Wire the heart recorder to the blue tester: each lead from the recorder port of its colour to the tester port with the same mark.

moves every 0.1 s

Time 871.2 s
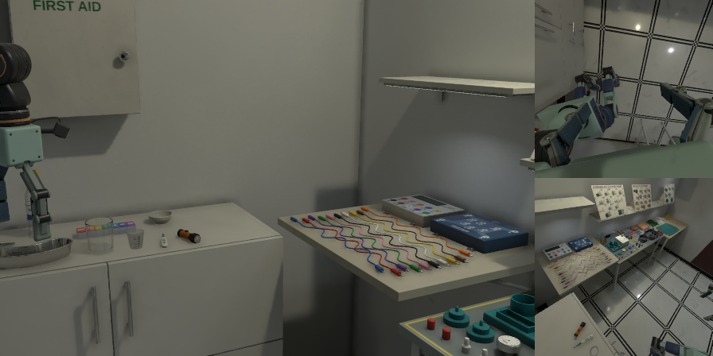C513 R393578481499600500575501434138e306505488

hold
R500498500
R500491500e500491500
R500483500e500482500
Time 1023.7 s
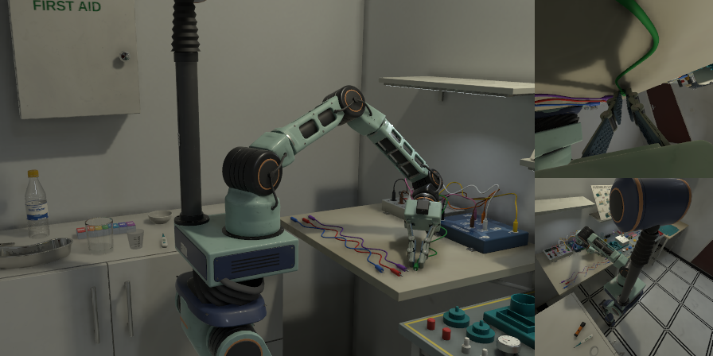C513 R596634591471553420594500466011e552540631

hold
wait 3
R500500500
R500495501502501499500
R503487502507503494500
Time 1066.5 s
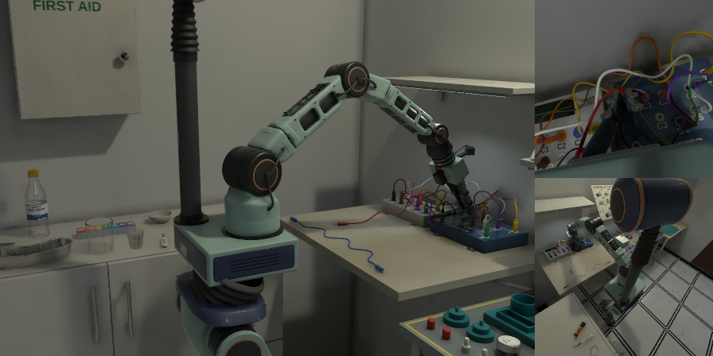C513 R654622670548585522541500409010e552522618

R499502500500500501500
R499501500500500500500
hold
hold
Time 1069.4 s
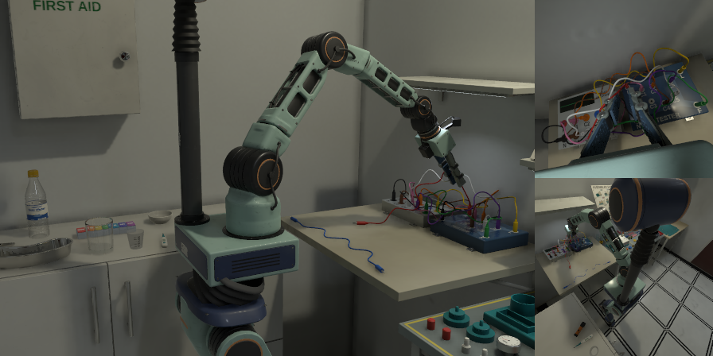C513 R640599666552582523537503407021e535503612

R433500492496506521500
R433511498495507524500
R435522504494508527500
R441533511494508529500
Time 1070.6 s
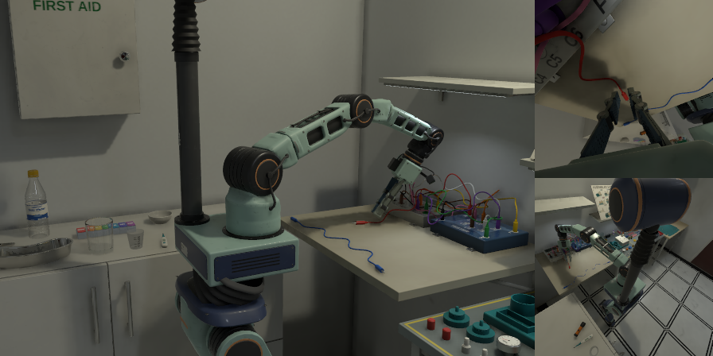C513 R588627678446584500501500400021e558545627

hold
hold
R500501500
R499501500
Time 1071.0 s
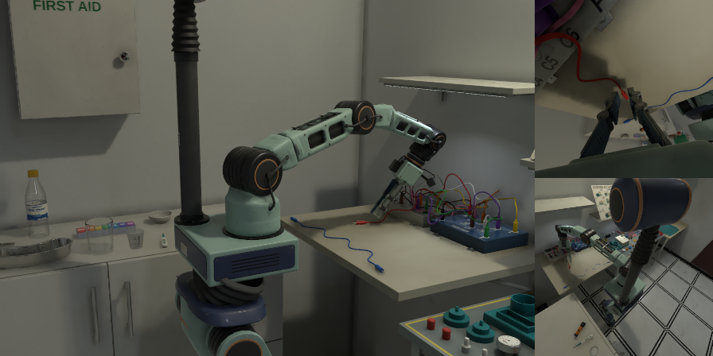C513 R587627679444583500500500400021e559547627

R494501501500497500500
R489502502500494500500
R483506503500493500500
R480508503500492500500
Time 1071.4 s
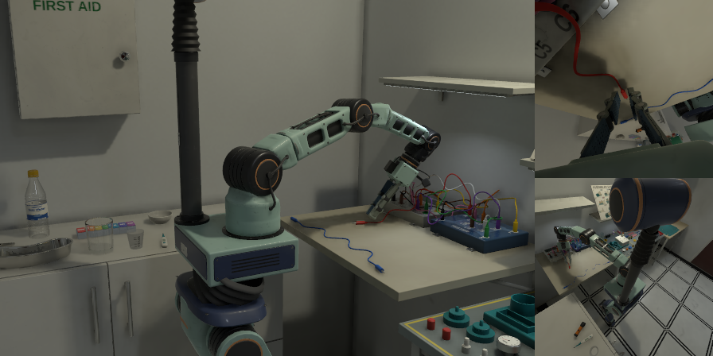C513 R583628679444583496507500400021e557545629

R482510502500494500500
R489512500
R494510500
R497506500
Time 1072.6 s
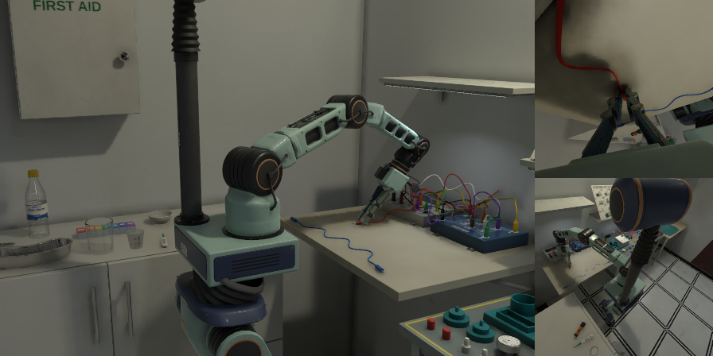C513 R577633679445583493512500401011e554544631

hold
hold
R500499501
R500496500500502500500
R500494499500508500500
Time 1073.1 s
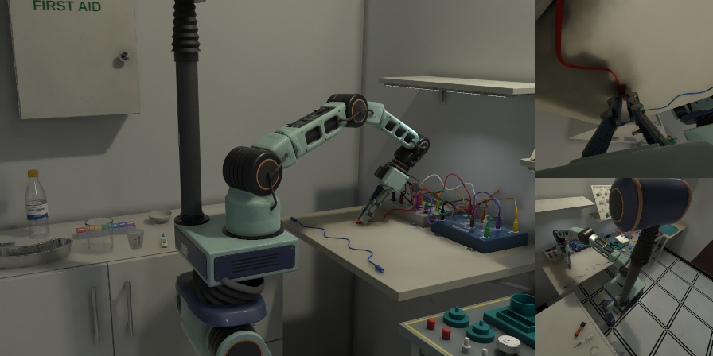C513 R577632680445583494510500400011e554543630

R500494497500516500500
R500497496500522500500e497473487
R500499495501525500500e495471486
R501501496501522500500
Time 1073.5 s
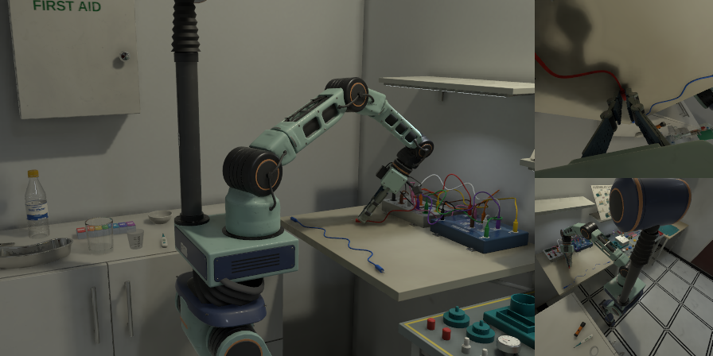C513 R576631678446583513477500403011e553532625

R501503497500517500500
R500505499499509500500
R500505500500503500510
R500503500
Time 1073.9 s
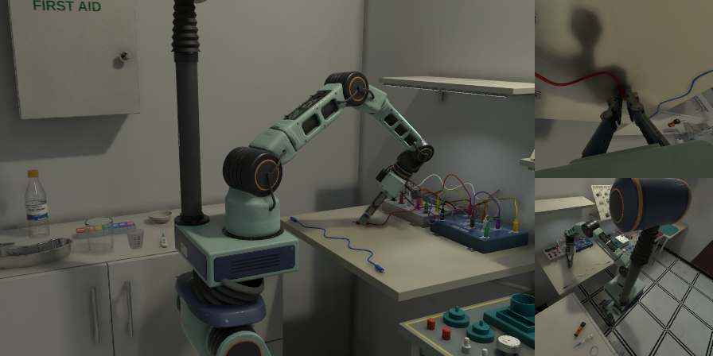C513 R577633677448583520465500406011e552528623

hold
hold
hold
hold
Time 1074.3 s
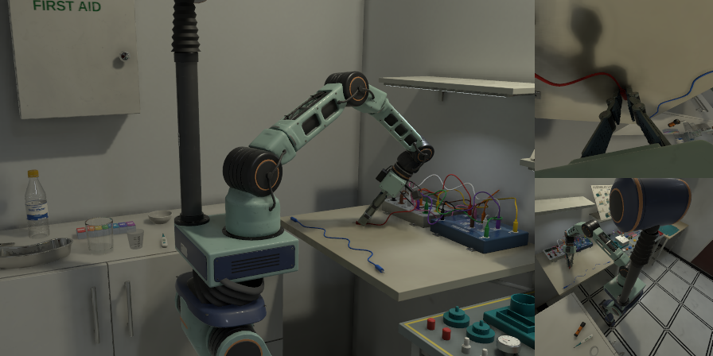C513 R577633677448583520466501406019e552528623

hold
hold
R500501500500500501500
R499500500502500507500
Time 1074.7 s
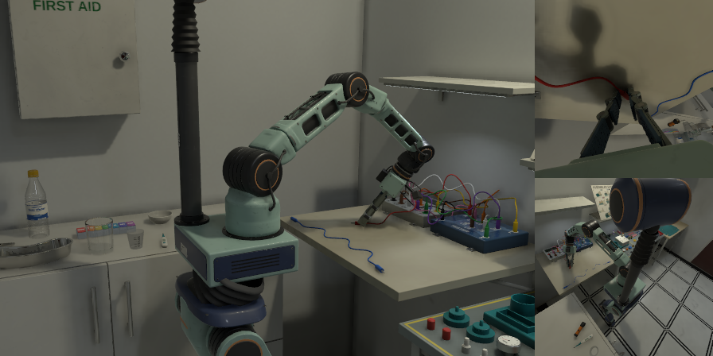C513 R577633677447583519466500406020e552528623

R499499500505500514500
R501500500506500517500
R501501500507500518500
R500503500507500518500
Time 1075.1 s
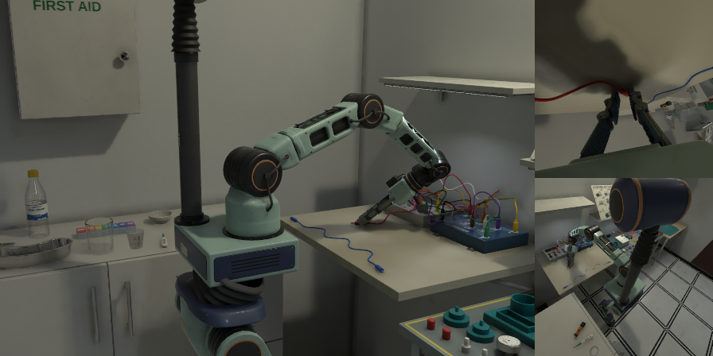C513 R577633677428564526466500406021e562542619

R500504499506500517500
R500503500504500511500
R499502500502501504479
R499502501
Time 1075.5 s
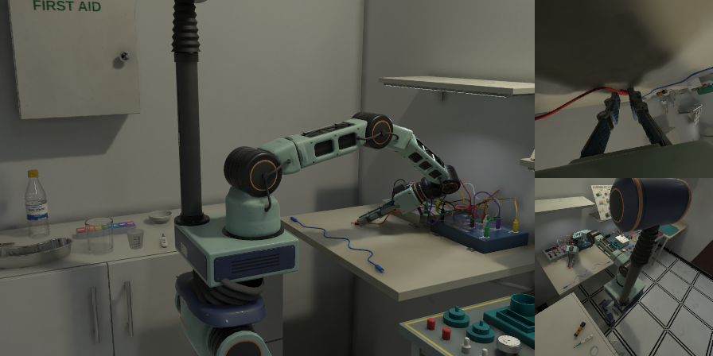C513 R577634677420552529466500406018e568554617

R499502501500500499500
hold
hold
hold
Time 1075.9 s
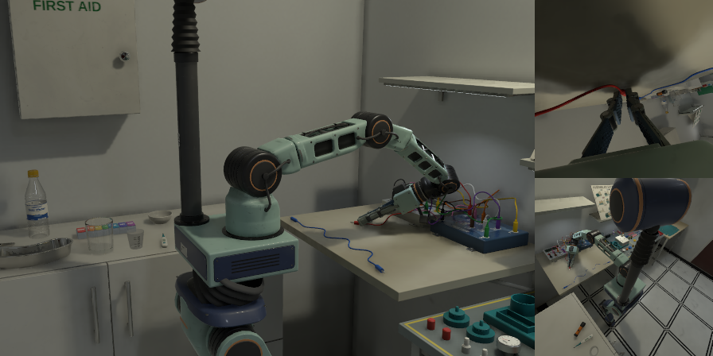C513 R577634677420553529466500406011e568554617

hold
hold
R500498501500500499500
R501493502500499497500
R504485504501497491500
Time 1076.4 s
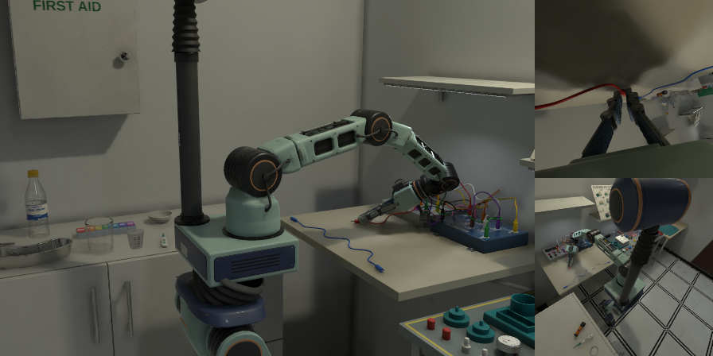C513 R577632678422555528467501406011e567552617

R509479506501494484500
R515476512502491475500
R518476518503490469500
R515477522504489466500
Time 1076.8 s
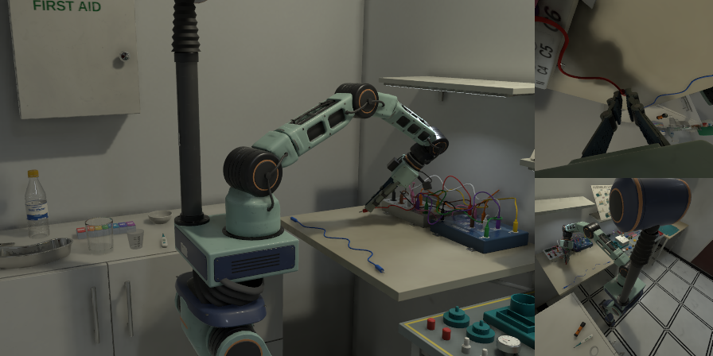C513 R583622684445580522483515403011e558535620

R510479525504489465500
R502480527504490465500
R497479526503490465500
R497477526502490465500
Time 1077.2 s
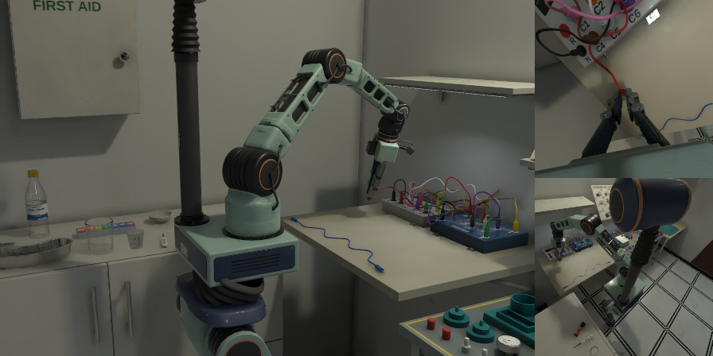C513 R584615693482596522506523403011e538513623

R502476529501490465500
R516476532499490467500
R531478535497490469500
R546484535497492474500
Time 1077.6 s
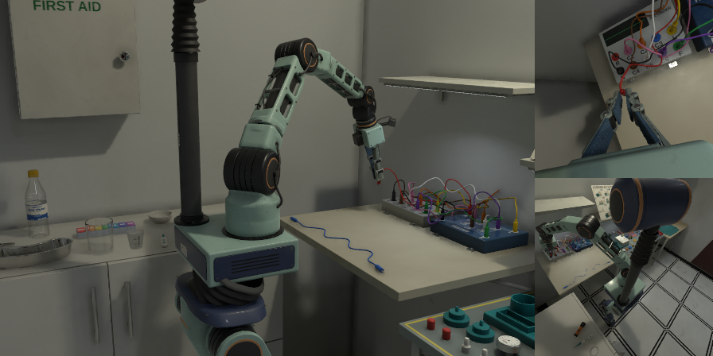C513 R593603709530593522533511406011e520508629

R554492532497493480500
R551504525498494485500
R541516517499496489500
R525525510500498493500
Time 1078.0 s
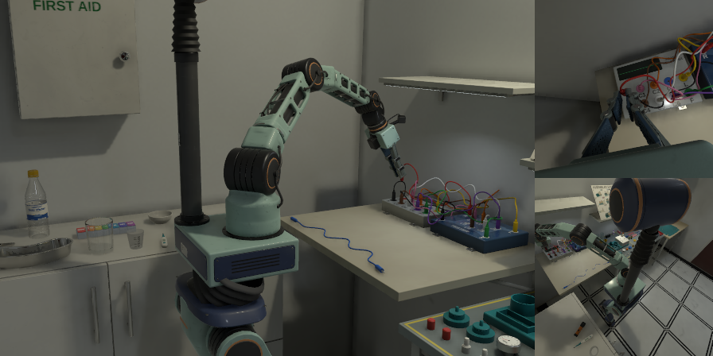C513 R613606719547586522541501409011e525521639

R511530504500499496500
R504524500
R501515499
R500506499
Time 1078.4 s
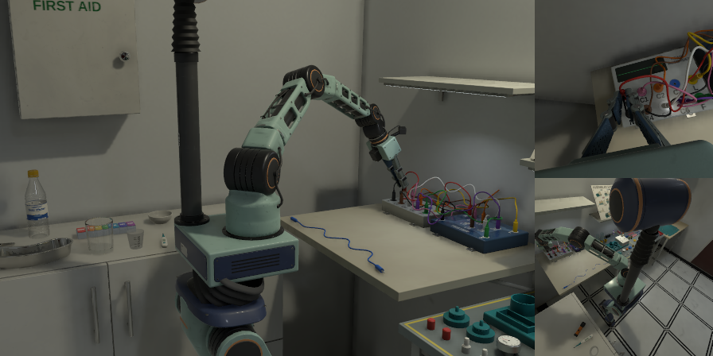C513 R615614719549585522542499409011e526526642

hold
R500501500
hold
hold
hold
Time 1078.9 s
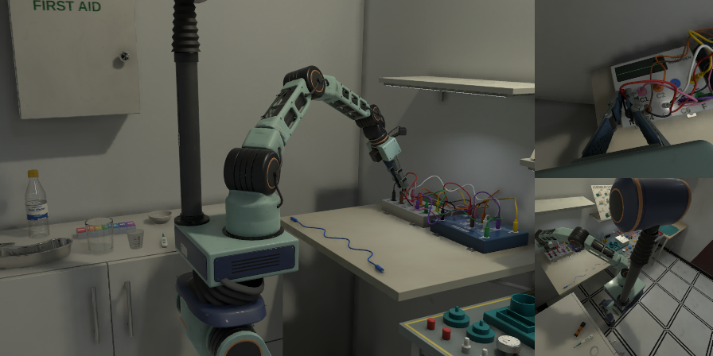C513 R615615719548585522542500409011e526526642

R500503500502500501500
R500506500503500501500
R500506499502500501500
R500506500
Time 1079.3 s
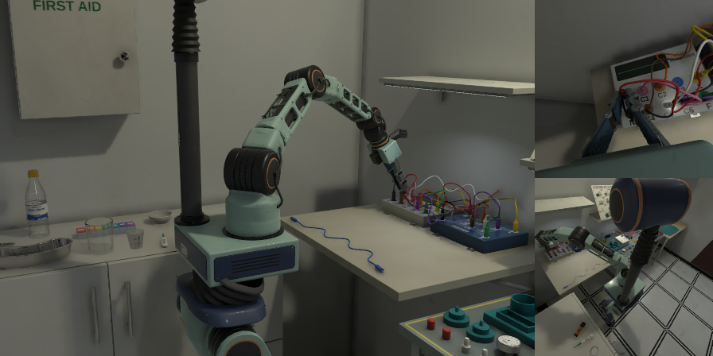C513 R615617719547585524542503409011e527526642

R500507500
R500507500
R500504500
hold
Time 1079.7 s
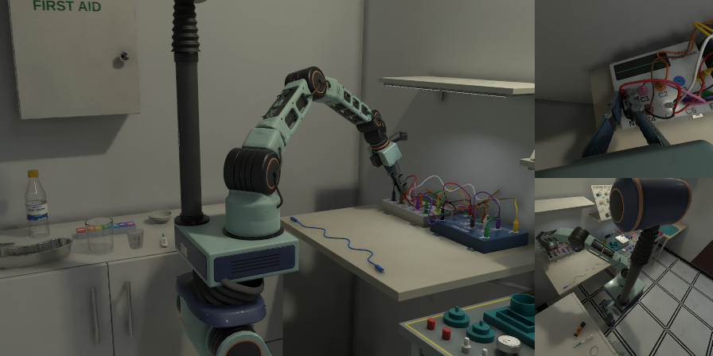C513 R615619719548584524542503409011e527527642

hold
hold
R499506500
R499511500500500501500
R499514499499500502500
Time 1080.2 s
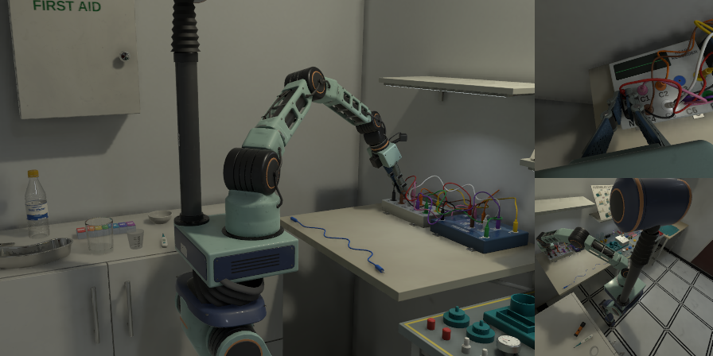C513 R615620719548584525542503409011e527527642

R498515499499500503500
R498516499
R498516499498500503500
hold
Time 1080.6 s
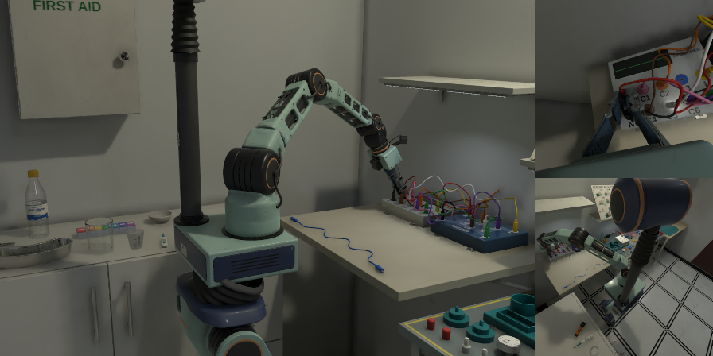C513 R615621719547585525542504409011e528528643

R498511499
R499507499499500501500
R499502500500500500500
R499501500
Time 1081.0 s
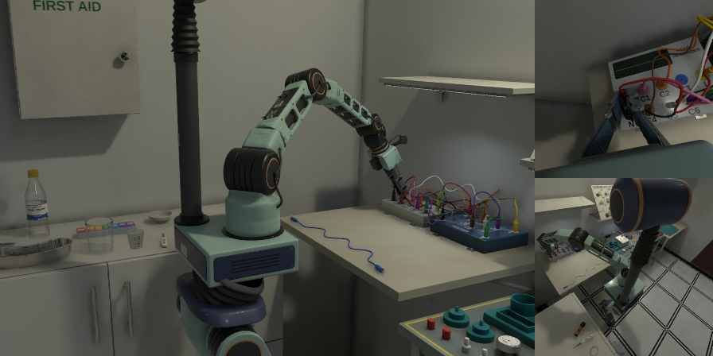C513 R615621719548584525542503409011e527528643

hold
hold
R499501500500500500510
hold
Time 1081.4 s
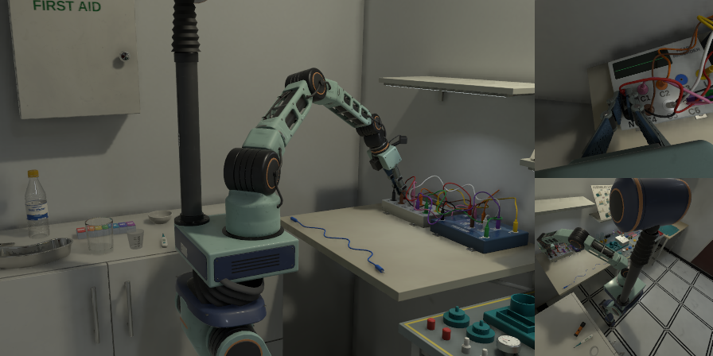C513 R615622719548584525542503409013e527528643

hold
hold
R501499500
hold
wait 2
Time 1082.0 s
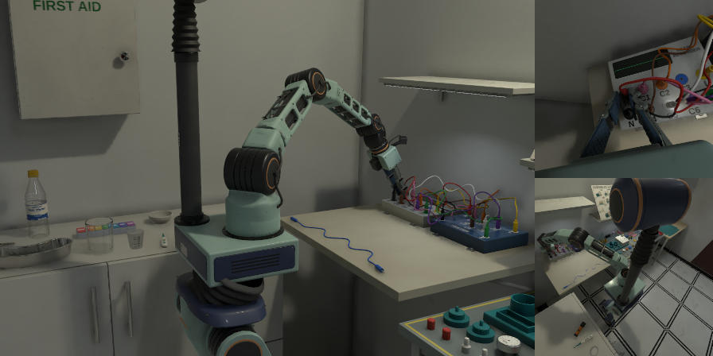C513 R615622719548584525542503409021e527528643

R498496499
R495490498
R490479495
R486471493499501501500
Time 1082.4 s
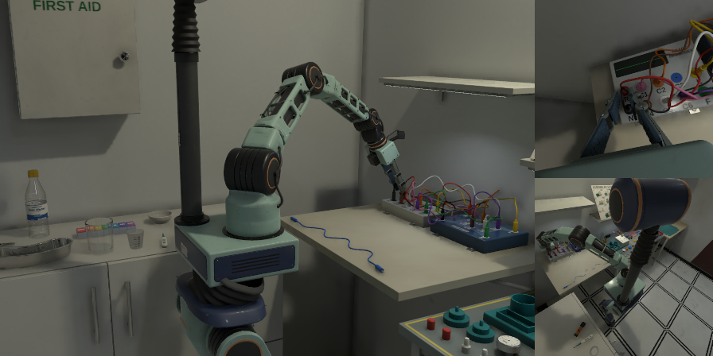C513 R612615717548584525542503409021e525524641

R484462492500502502500
R483460490501504505500
R478467487504508511500
R471480485506513518500
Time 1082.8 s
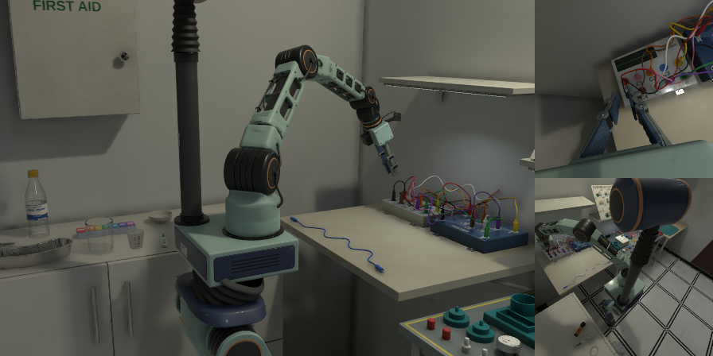C513 R603600713540588525532512406021e520513634

R464493481508516523500
R457503477509518526500e500480478
R451511474509519527500e499480477
R449515474509519527500
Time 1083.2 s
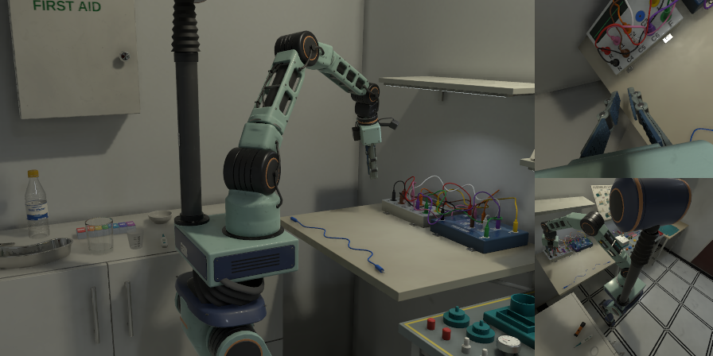C513 R583602703513595530498530405021e520503624

R448519474509520528500
R448520474509520528500
R448522474509519528500
R449522474510519527500
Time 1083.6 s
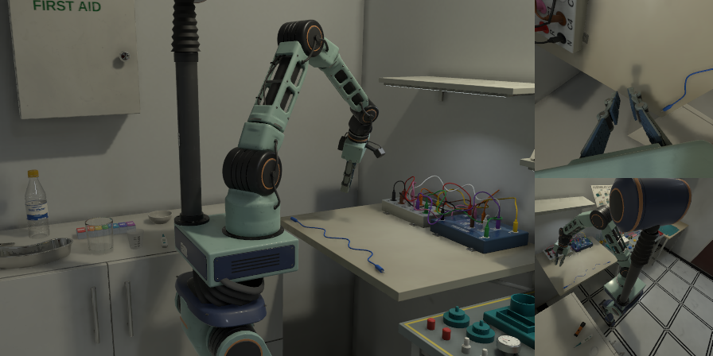C513 R563609693489590541463535414021e521496612

R449523474510519527500
R449524473509519527500
R450524474509519528500e519503488
R452523477509519527500
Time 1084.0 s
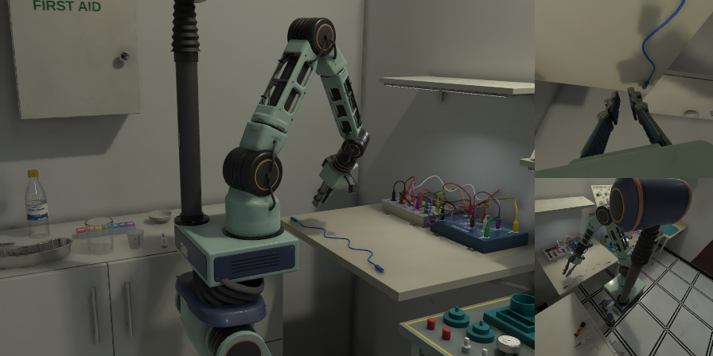C513 R538620680469572562425522438021e527495603

R459522482509518526500
R469520487508517523500
R481515492506513518500
R489509497504508511500
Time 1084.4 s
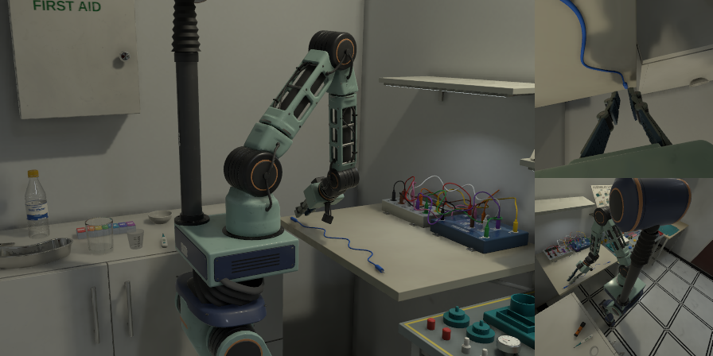C513 R527627676466555577409502458021e540503604

R495505499502503505500
hold
hold
hold
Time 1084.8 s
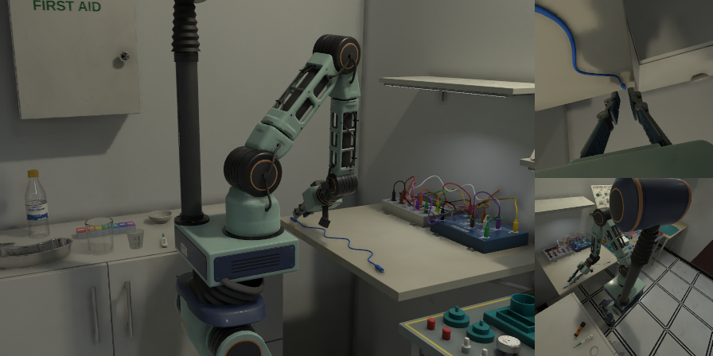C513 R526628676466553578409500459021e543505605

R498501504
R495503510
R491506515500499501500
R490508517
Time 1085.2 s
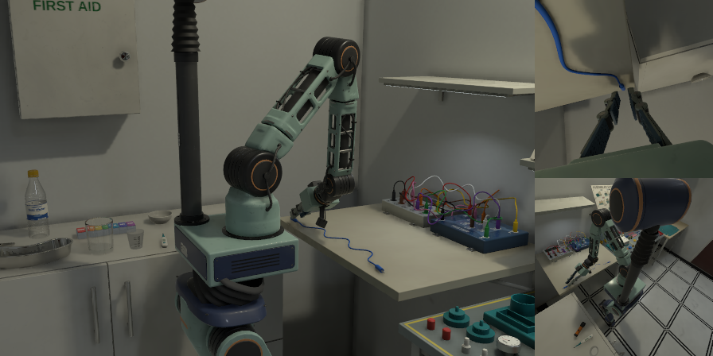C513 R524629679465553577409500459021e543507607

R492511515500499500500
R495512511
R497509505
R499505502
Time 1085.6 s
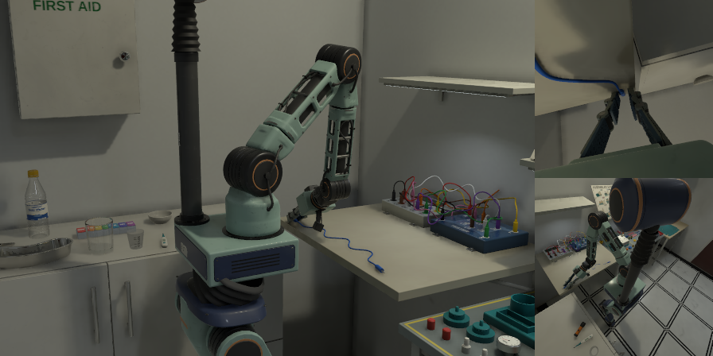C513 R521634684464553577409500458021e545511612

hold
R499503501
R499503501499500500479
hold
hold
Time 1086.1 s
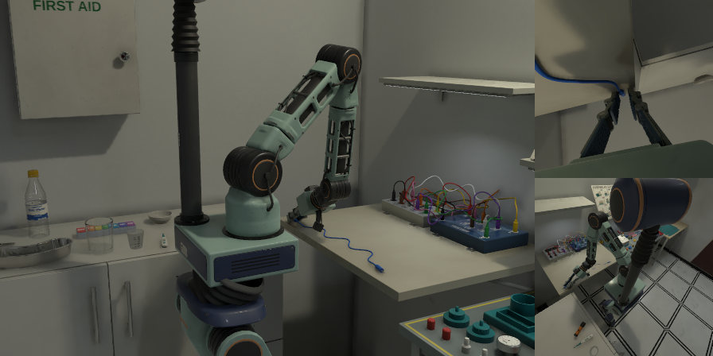C513 R521634684464553577409500458021e545511612

hold
hold
R500503501
hold
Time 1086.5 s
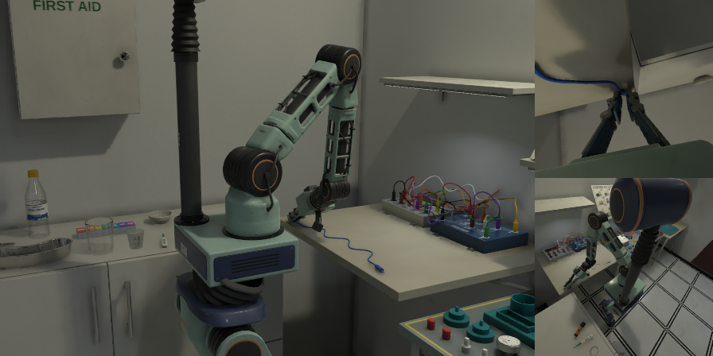C513 R521634684463553577410499457011e545511612

hold
hold
hold
R502499500
R503495500499499497500
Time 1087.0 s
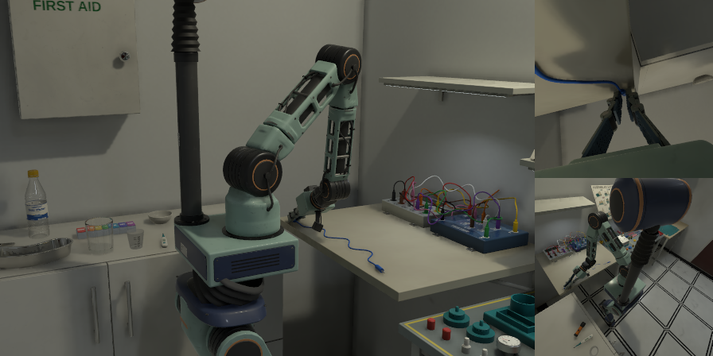C513 R521634684464553577409499458011e545511612

R508486501497495492500
R515479501495490487500
R529476502493485480500
R543476502492482475500
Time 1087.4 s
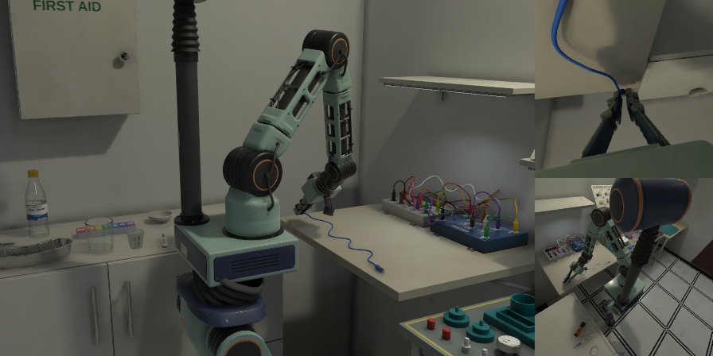C513 R528626685465565568418513445011e535501607

R554477502491481472500
R559478502490481471500
R560479502490481471500
R559481501490481471500
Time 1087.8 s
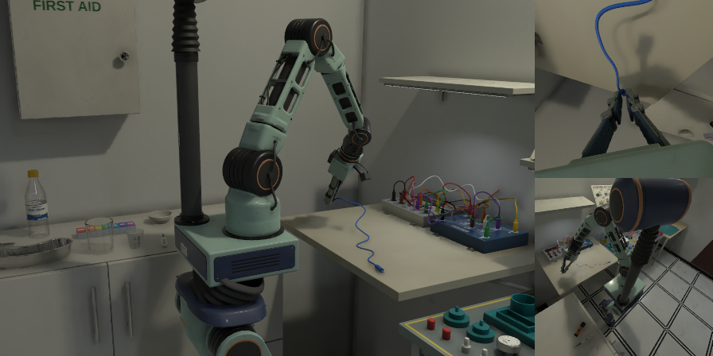C513 R553617685480585549448533421011e525495606

R558482500489481471500
R557483500489481472500
R559484501489480472500
R562485501488480472500e494508520
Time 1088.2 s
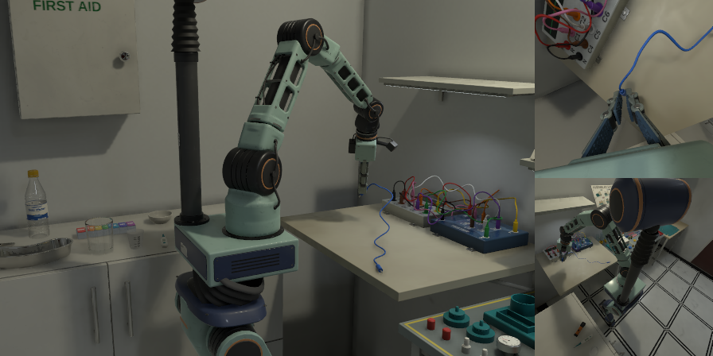C513 R579609686506594533489533406011e521496612

R564487503489482474500
R567489505489482475500
R569492505490483477500
R567496507491484479500
